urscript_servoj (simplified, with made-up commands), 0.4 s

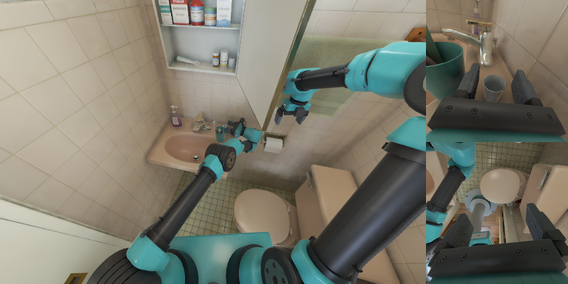R joints 1 18 104 -23 59 12, 553 -381 280, 0 0 -100, -1 -100 0, 94. L joints -32 97 44 -101 103 -51, 767 -136 66, 51 86 0, 86 -51 -1, 57. Camera 48 -4 711, 67 -3 -75, -5 -100 0
right: servoj([0.0214, 0.3168, 1.8197, -0.4100, 1.0348, 0.2037])
right: rq_move(0)
left: servoj([-0.5590, 1.7017, 0.7611, -1.7671, 1.8046, -0.8915])
left: rq_move(99)

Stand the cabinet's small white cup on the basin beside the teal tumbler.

left: servoj([-0.6604, 1.6445, 0.8107, -1.6741, 1.8206, -0.9214])
